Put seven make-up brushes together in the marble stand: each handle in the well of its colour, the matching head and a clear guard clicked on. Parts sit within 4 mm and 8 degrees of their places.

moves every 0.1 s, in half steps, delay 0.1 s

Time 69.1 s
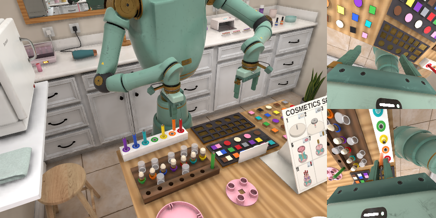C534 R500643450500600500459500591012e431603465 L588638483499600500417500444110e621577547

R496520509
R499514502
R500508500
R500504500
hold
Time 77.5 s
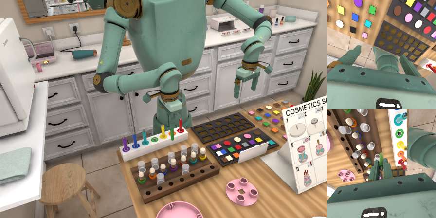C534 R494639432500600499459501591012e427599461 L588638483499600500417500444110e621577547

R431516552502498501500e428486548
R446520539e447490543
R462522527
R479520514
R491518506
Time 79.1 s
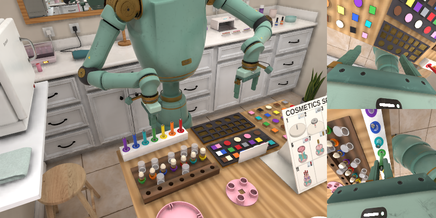C534 R479649443499600500459500591012e415598474 L588638483499600501417500444110e621577547

R500514500
R500508500
R500502500
hold
hold
R501512502e506508509
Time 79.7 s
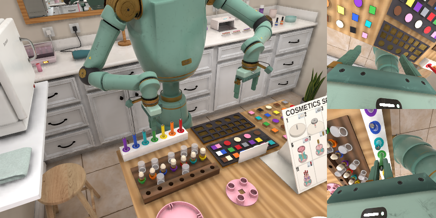C534 R479652443499600500459500591012e415599474 L588638483499600500417500444110e621577547

R501524502e508510514
R500526500e507508511
R500522500e504504507
R500516500e503504505
R500510500500500500514
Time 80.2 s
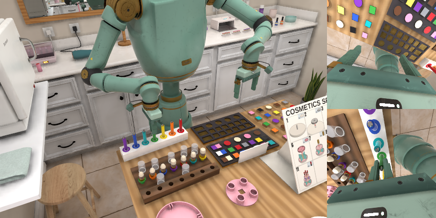C534 R479657443499600500459500591012e416601477 L588638483499600500417500444110e621577547

hold
hold
hold
R498496501
R499484502
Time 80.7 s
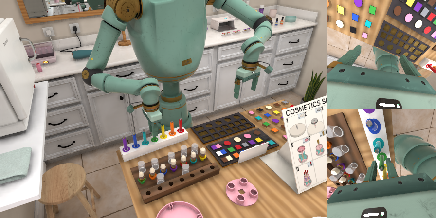C534 R479658443499600500459499591026e416601477 L588638483499600501417500444110e621577547

R500468500
R500446500
R498432492
R491448461e496482464
R485472428502500499509e506486461
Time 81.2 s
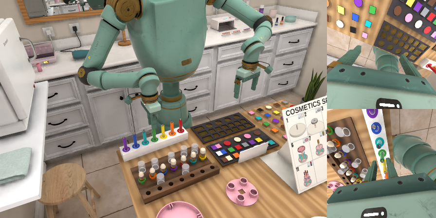C534 R479646440499600500459500591026e414597471 L588638483499600500417500444110e621577547

R482492410e513490463
R481502406500502500500e518494466
R481510406e523498469
R479512408e527500468
R479516408
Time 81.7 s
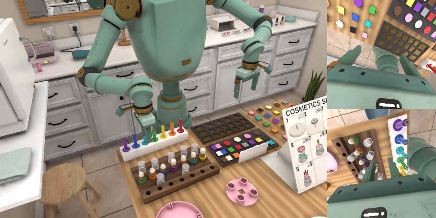C534 R474647415499600501459499591035e420596462 L588638483499600500417500444110e621577547

R479520408
R483524415
R483526424498502499500
R489528443
R491528461
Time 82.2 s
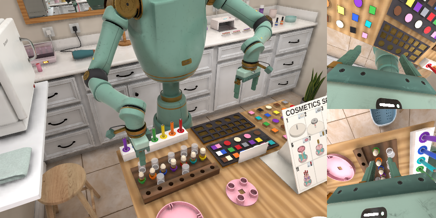C534 R469653395500600501460499592035e429595453 L588638483499600500417500444110e621577547

R494524479
R498520492
R502514499
R501508502
R500504500
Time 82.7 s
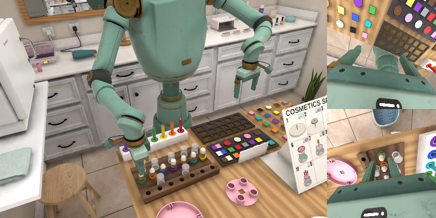C534 R469658392500600500460500592035e431596453 L588638483499600501417500444110e621577547

R500502500
hold
hold
R498516501
R498534501
R500552500
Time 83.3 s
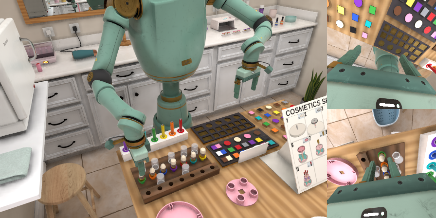C534 R469661392500600500460500592035e432596453 L588638483499600500417500444110e621577547

R502560499
R501550502
R499534502
R498518501
R500510500
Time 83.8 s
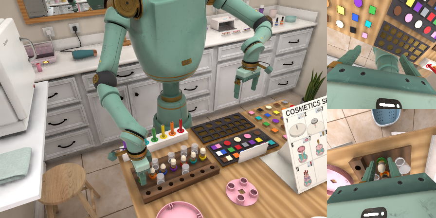C534 R469673392500600501460499592035e437598453 L588638483499600500417500444110e621577547

hold
hold
hold
R498500501501500502465
hold
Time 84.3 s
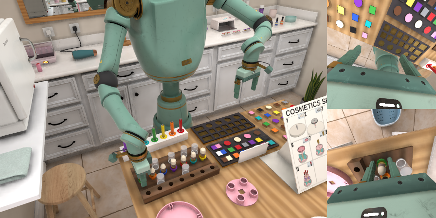C534 R469674392499600500460499592028e437598453 L588638483499600501417500444110e621577547

R500500500500500500500
hold
R501490502
R501476502
R501456504
R501438510e475498509
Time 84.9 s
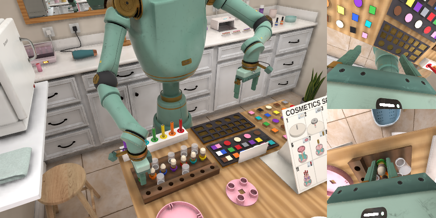C534 R469670392499600500460500592027e435597453 L588638483499600501417500444110e621577547

R505428528
R510426551
R515432571
R516442581
R517450587504498499500
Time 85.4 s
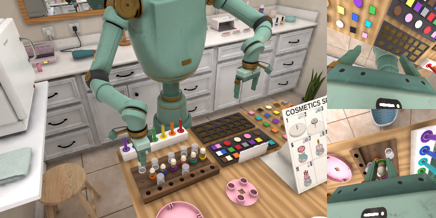C534 R471652403499600499460501592027e424597459 L588638483499600501417500444110e621577547

R518456590
R519462594
R520466596e473494522
R521472592e480496520
R520478588e483496515
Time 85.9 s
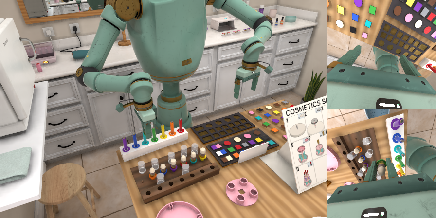C534 R476641427500600500459500591027e415595466 L588638483499600501417500444110e621577547

R516486574e489498513
R512496559502498499500
R509504541
R504512522
R502514508
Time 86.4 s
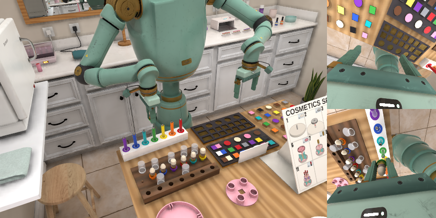C534 R479640443500600501459499591027e413595469 L588638483499600501417500444110e621577547

R501512502
hold
R500502500
hold
hold
hold
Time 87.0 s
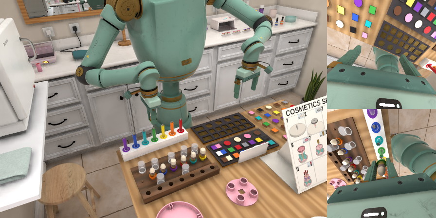C534 R480642443500600501459499591027e414596470 L588638483499600501417500444110e621577547

R500508500
R500518500
R498524501
R500524500e507514519
R500522500498500501500
R501520502
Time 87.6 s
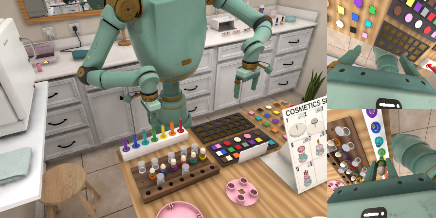C534 R480647443500600501459499591027e415599474 L588638483499600501417500444110e621577547

R501518502
R498520501
R498522501
R498520501
R498518501
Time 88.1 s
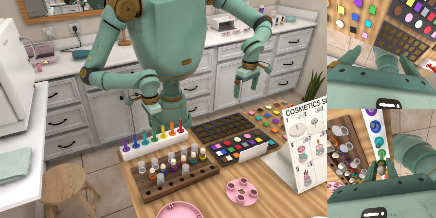C534 R480650443500600500459500591027e415599475 L588638483499600500417500444110e621577547

hold
hold
R498510501
R499502502502500501510
R498500501502500501508
R500500500500500500500
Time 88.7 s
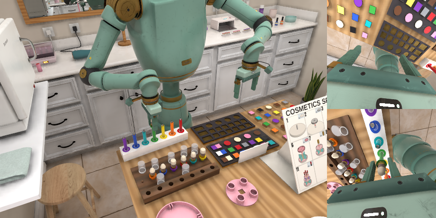C534 R480650443499600501458499591035e415599474 L588638483499600501417500444110e621577547

hold
R499496502
R498482501
R499466498
R502444499e495484474
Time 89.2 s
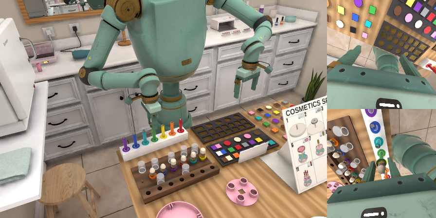C534 R479646443499600500458499591035e415598473 L588638483499600500417500444110e621577547

R500430500e491476461
R499426490e489466445
R500434475500504500500e494462439
R500468448502512499500e509480458
R503506427502520499500e525504479
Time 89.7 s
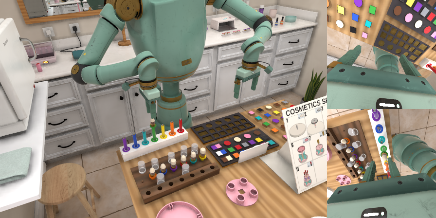C534 R480631437500600500462500592035e413591461 L588638483499600500417500444110e621577547

R503532418500524500500e535520493
R503542418498526501500e541526497
R502550425500526500500e546530502
R502554431500526500500
R502560439498526501500
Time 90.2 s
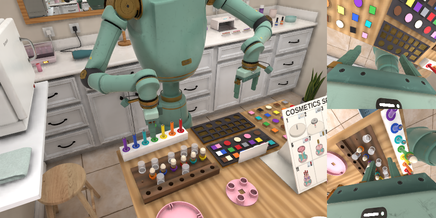C534 R480642417499600502484498599035e424597460 L588638483499600500417500444110e621577547

R501564452496522501500
R500558469498518501500
R502546483498514499500
R500534492
R499524498
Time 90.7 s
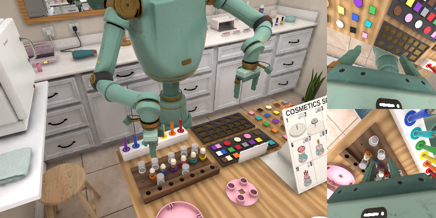C534 R481656409500600501499499600035e431601460 L588638483499600500417500444110e621577547

R498514501
R499510502
R501506502
hold
R500500500
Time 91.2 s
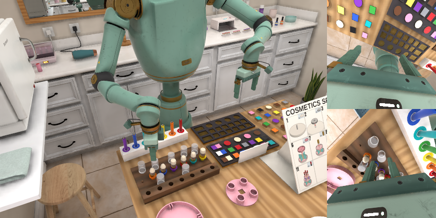C534 R481658409500600501499499600035e432601461 L588638483499600501417500444110e621577547

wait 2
R500514500
R500528500e513510509
R500534500
R501532502
R501530502
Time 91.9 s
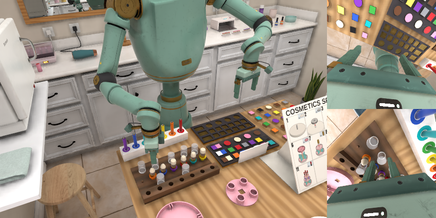C534 R481664409500600501499499600035e434603463 L588638483499600501417500444110e621577547

R500526500
R500518500
R500510500
hold
hold
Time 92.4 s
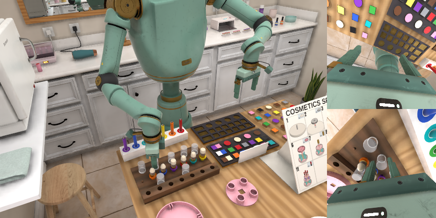C534 R481669409500600501499499600035e435604463 L588638483499600500417500444110e621577547

hold
R498500501500500500465
hold
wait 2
R500490500
R500476500
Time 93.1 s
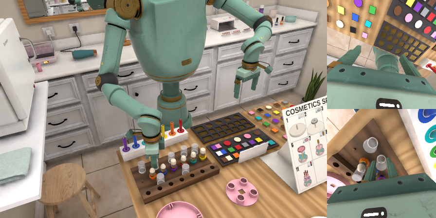C534 R481669409500600501499499600028e435603463 L588638483499600501417500444110e621577547

R501456504
R500436508
R499422519
R499412534
R499410548
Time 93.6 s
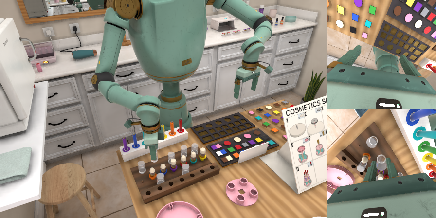C534 R481654412500600500499500600028e429601462 L588638483499600501417500444110e621577547

R497414559
R496422569e457472493
R496428578e454466490
R497438580e455462485
R498450577e460462484
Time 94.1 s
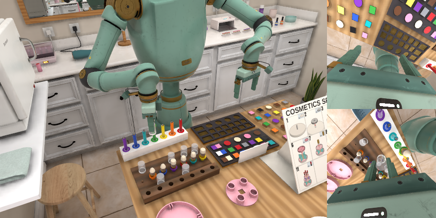C534 R480633428500600499499501600028e417593461 L588638483499600501417500444110e621577547

R497464567e472468487
R498478554e480480495
R498494540
R499508521
R498512509
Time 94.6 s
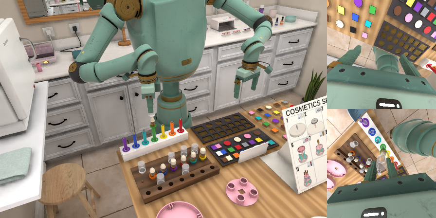C534 R479627443500600500499500600028e412589460 L588638483499600501417500444110e621577547

R499510502
R500506500
R500504500
hold
hold
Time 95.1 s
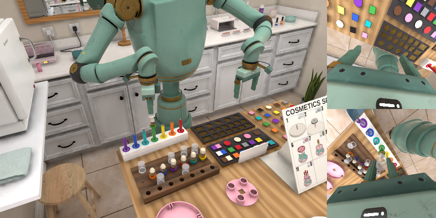C534 R479629443499600501499499600028e412590462 L588638483499600501417500444110e621577547

hold
R502506501
R502512501
R501520502
R500526500
R500532500e510526530
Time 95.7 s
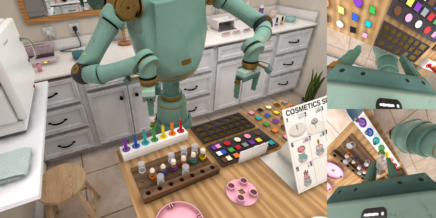C534 R480632443499600501499499600028e413593465 L588638483499600501417500444110e621577547

R501532502e511526534
R501530502e510522530
R500528500
R500524500
R498520501
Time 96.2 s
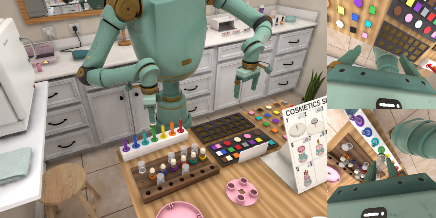C534 R480640443499600501499499600028e415598472 L588638483499600500417500444110e621577547

R498516501
R499518502
R500518500
hold
hold
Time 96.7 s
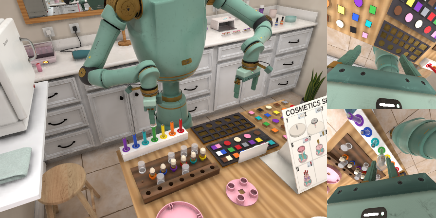C534 R480641443500600500499500600028e415598472 L588638483499600500417500444110e621577547

hold
R499508502
R499500502500500500510
R498500501500500500508
hold
